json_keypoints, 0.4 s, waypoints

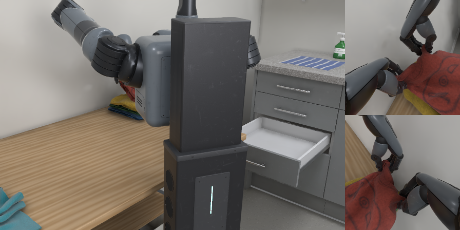R 735 -61 942, 2 3 -100, 63 77 4, 3, tips 15 32 124, 24 52 125, 6 51 126, -13 47 121. L 687 48 936, 5 -1 -100, -100 3 -5, 0, tips 19 -44 121, 25 -66 123, 6 -55 128, -13 -53 121. Base. Camera -982 421 1394, 88 -33 -34, -34 -94 2
{"right": {"points": [732.5, -65.2, 1061.7, 727.7, -70.4, 941.3, 742.3, -52.5, 942.2], "thumb": [14.9, 32.0, 123.5], "index": [23.9, 51.7, 125.1], "middle": [5.6, 51.4, 126.3], "ring": [-12.6, 47.4, 121.3]}, "left": {"points": [680.9, 48.7, 1056.2, 676.9, 48.3, 935.9, 696.8, 47.7, 936.9], "thumb": [18.5, -44.5, 121.5], "index": [25.3, -66.0, 123.4], "middle": [5.6, -55.0, 128.0], "ring": [-13.1, -53.2, 120.8]}, "base": [0.0, 0.0, 0.000]}

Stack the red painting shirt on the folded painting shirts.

{"right": {"points": [745.6, -49.9, 1051.0, 741.9, -54.0, 930.7, 754.9, -38.8, 931.4], "thumb": [22.9, 74.9, 101.6], "index": [21.9, 26.4, 111.8], "middle": [5.6, 34.6, 116.7], "ring": [-13.1, 47.2, 121.2]}, "left": {"points": [691.2, 62.3, 1045.1, 687.1, 62.0, 924.8, 707.1, 61.2, 925.7], "thumb": [22.5, -76.9, 101.5], "index": [24.2, -49.5, 118.3], "middle": [5.6, -35.0, 117.0], "ring": [-13.2, -53.1, 120.9]}, "base": [0.1, 0.0, 0.000]}
